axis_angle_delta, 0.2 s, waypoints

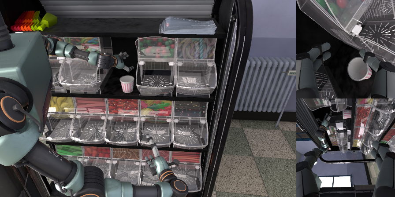R 468 -24 68, -17 99 0, 1 0 -100, 118, tips 0 -68 145, 12 67 147, -12 67 147. L 497 559 233, 66 64 -38, 30 -70 -65, 66, tips 0 41 146, 12 -42 147, -12 -42 147. Camera 307 -654 767, 21 81 -55, 97 -26 -2

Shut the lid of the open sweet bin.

right position: 0.0 0.0 0.0; rotation: 0.99 0.15 -0.08 0.1; gripper: 11.8; thumb: 0.0 0.1 0.0; index: 0.0 0.0 0.0; middle: 0.0 0.0 0.0
left position: 2.8 0.0 4.4; rotation: 0.74 0.23 -0.63 7.9; gripper: 5.5; thumb: 0.0 -0.4 0.0; index: 0.0 0.6 0.0; middle: 0.0 0.5 0.0
